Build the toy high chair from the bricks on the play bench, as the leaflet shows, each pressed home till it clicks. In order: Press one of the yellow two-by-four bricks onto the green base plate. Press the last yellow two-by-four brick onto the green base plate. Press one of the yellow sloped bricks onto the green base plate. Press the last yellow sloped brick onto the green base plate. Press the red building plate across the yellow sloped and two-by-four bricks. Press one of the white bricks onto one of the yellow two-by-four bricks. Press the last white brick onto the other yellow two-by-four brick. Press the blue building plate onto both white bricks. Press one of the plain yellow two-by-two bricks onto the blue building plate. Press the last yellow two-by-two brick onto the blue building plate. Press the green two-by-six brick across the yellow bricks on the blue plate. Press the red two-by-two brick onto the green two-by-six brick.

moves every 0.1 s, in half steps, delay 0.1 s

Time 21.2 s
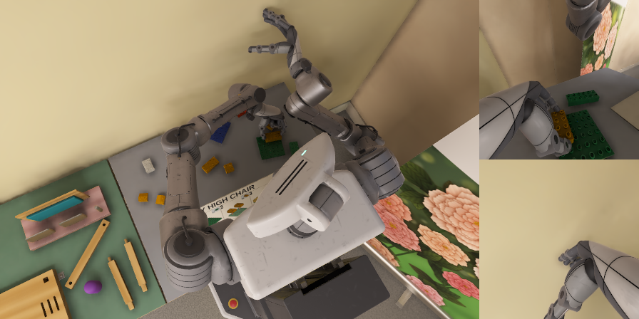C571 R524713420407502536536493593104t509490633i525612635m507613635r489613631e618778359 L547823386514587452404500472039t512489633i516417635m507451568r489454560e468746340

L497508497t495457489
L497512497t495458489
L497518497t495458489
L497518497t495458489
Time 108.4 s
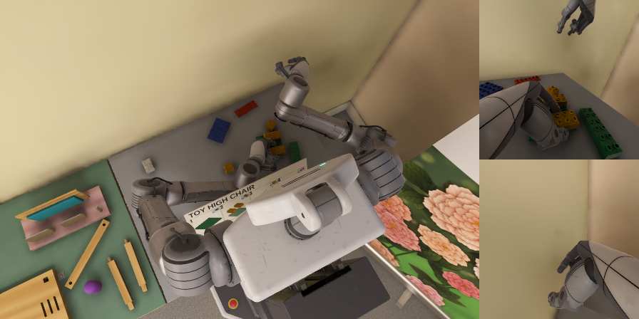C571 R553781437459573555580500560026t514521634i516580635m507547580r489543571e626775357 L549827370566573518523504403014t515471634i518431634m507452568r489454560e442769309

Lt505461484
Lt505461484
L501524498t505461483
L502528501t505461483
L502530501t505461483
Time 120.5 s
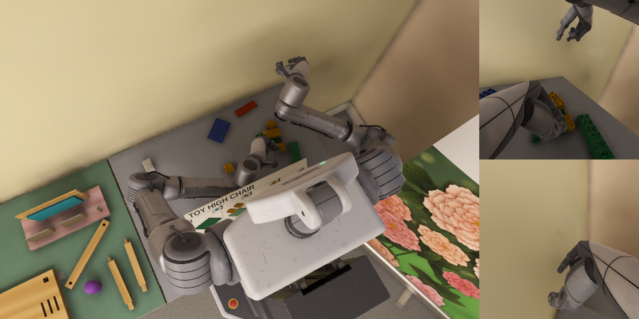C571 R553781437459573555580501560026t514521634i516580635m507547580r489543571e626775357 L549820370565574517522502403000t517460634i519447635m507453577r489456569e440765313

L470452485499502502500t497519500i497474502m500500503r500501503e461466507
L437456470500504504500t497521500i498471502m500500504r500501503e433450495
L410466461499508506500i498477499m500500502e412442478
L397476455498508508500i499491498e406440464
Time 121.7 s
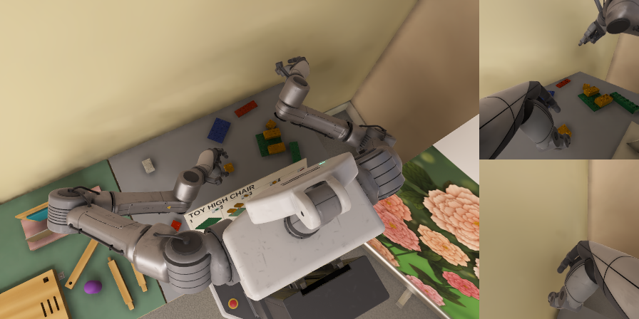C571 R553781437459573555580501560026t514521634i516580635m507547580r489543571e626775357 L498808348553585505507502400030t513481634i516417636m507453580r489457571e398732290

L395496454498512513500e460428424
L397496455498512513500e467432423
L397496455498510513500e474440418
L398498453499510511500e480446414
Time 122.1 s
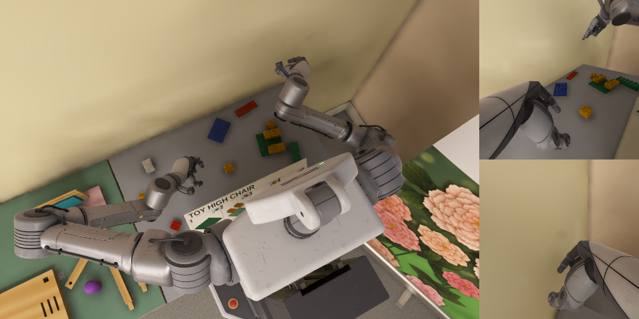C571 R553781437459573555580500560026t514521634i516580635m507547580r489543571e626775357 L475807339546589500498501400029t514480634i516418636m507453580r489457571e390718274

L398498453499510511500e489458407
L395502454499510511500e495468403
L400506454500508509500
L406512455501508507500
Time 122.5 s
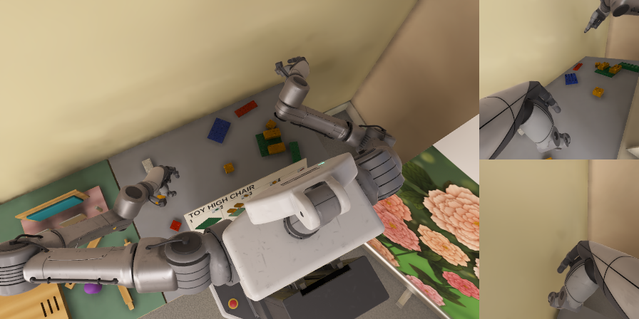C571 R553781437459573555580500560026t514521634i516580635m507547580r489543571e626775357 L453807329538592497491501400029t514480634i516418636m507453580r489457571e387709254

L425520462499506506500
L456528476
L485526490
L499518497
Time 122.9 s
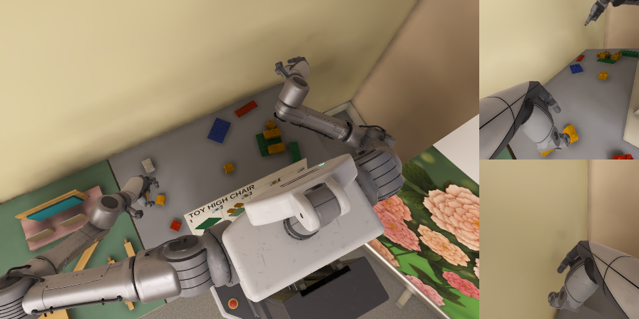C571 R553780437459573555580500560026t514521634i516580635m507547580r489543571e626775357 L437812322534594495487500401029t514480634i516418636m507453580r489457571e389711238

L501508498
hold
hold
hold
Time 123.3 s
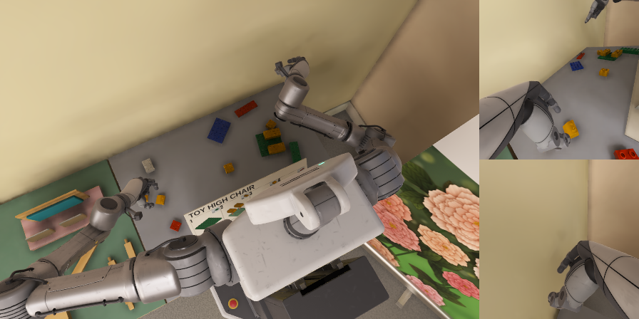C571 R553781437459573555580500560026t514521634i516580635m507547580r489543571e626775357 L436814321534594495487500401029t514480634i516418636m507453580r489457571e390713237

hold
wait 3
L504498500
L506498501
hold
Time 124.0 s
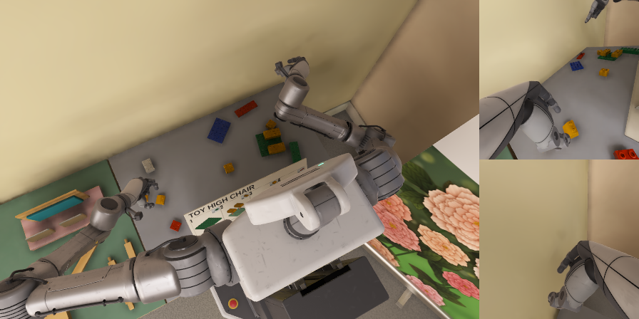C571 R553781437459573555580500560026t514521634i516580635m507547580r489543571e626775357 L437814321534594495487500401029t514480634i516418636m507453580r489457571e390713237

hold
hold
L507514499
L513528500
L515538501
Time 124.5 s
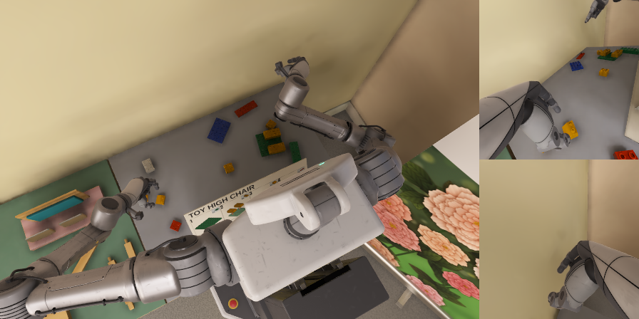C571 R553781437459573555580500560026t514521634i516580635m507547580r489543571e626775357 L437815322534594495487500401029t514480634i516418636m507453580r489457571e390714238

L516540499502500501500
L514534498
L511526496
L507514499
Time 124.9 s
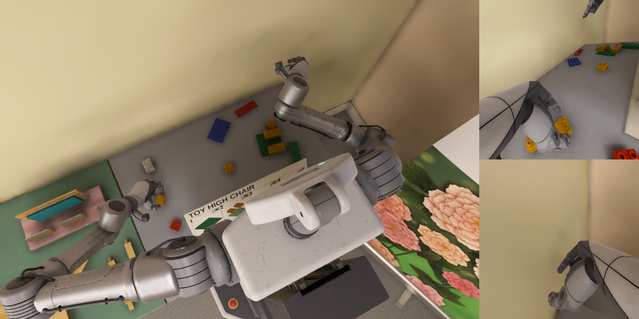C571 R553781437459573555580500560026t514521634i516580635m507547580r489543571e626775357 L440824322534594496487500401029t514480634i516418636m507453580r489457571e391722239

L504508497
hold
hold
hold
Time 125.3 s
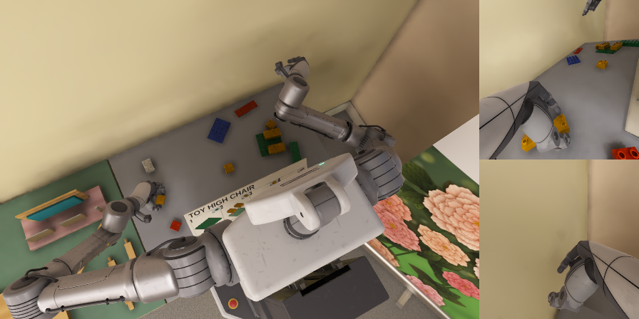C571 R553781437459573555580500560026t514521634i516580635m507547580r489543571e626775357 L441826322534594496487500401029t514480634i516418636m507453580r489457571e392725238

Lt501497500i500504500
L502498501t501496500i500506500
Lt501496500i500506500
Lt501496500i500506500
Li500506500
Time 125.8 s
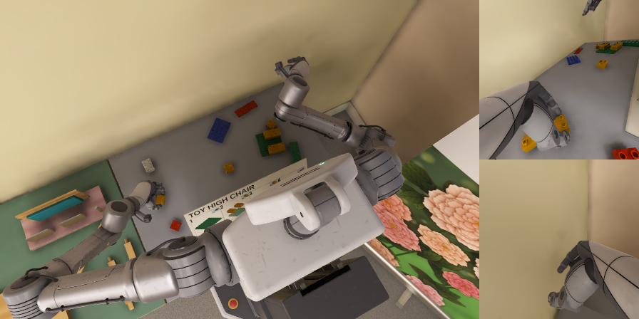C571 R553781437459573555580500560026t514521634i516580635m507547580r489543571e626775357 L441826322534594496487500401022t514476634i517424636m507453580r489457571e392725239

Lt501497500i500506500
Lt501496500i500506500
Lt500499500i500502499
Lt501485497i502516495m500500498r500500499
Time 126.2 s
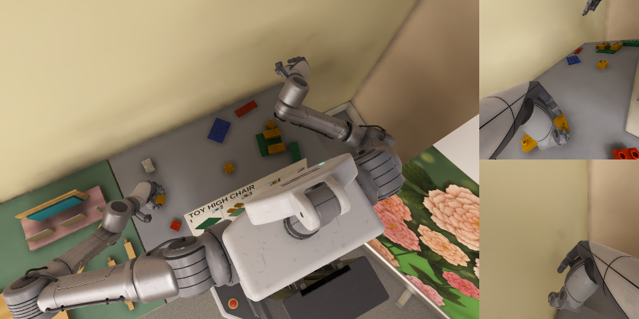C571 R553781437459573555580500560026t514521634i516580635m507547580r489543571e626775357 L441826322534594496487500401017t515474634i516429636m507453580r489457571e392725239

Lt503471490i505529488m500500496r500500497
Lt505460484i507538482
Lt504461484m500500497r500500497
Lt505462484i504538481m500500497r500500497
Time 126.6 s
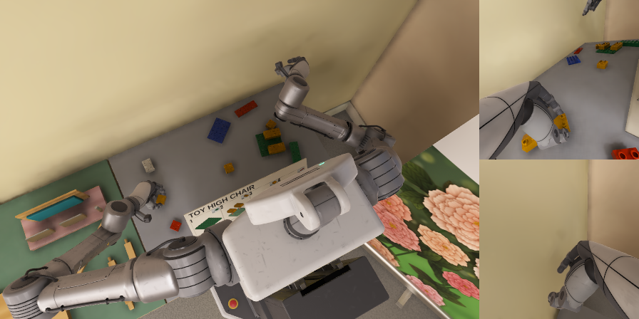C571 R553781437459573555580500560026t514521634i516580635m507547580r489543571e626775357 L441826322534594496487500401014t515472634i519431635m507453576r489457568e392725239

Lt504462484m500500497r500500497
Lt504462484m500500497r500500497
Lt504462484m500500497r500499497
Lt504462484m500500497r500499497
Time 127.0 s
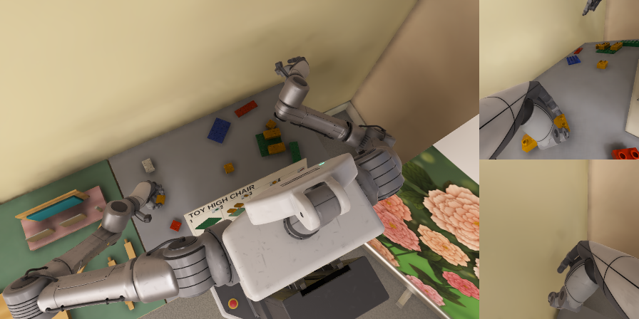C571 R553781437459573555580500560026t514521634i516580635m507547580r489543571e626775357 L441826322534594496487500401014t515471634i516431635m507453572r489457564e392725239

R506488501 L504488500t504462484m500500497
R515470505 L512470504t504462484m500499497r500499498
R528448512 L530460520500498500500t504462484
R540430518e520470528 L559462539500496500500t504462484m500499499r500498499
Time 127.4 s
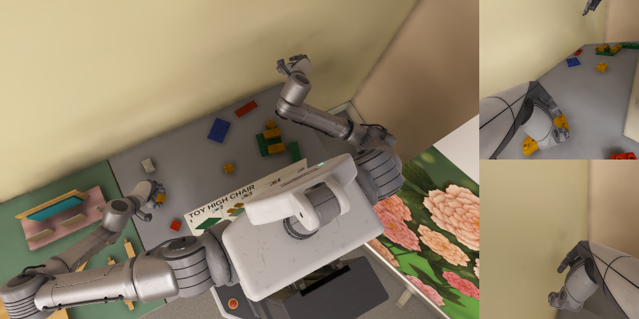C571 R555777438459573555580500560026t514521634i516580635m507547580r489543571e626775358 L442822322534594496487501401014t515471634i516431635m507452568r489455561e391722240

R546420521e524462532 L580470554500492500500t504462484e485468624
R546422523e523462530 L587480559497490501500t504462484e494480636
R539434520e519468525 L587486559497490501500t504462484e506498631
R529448513 L587492555496490503500t504462484
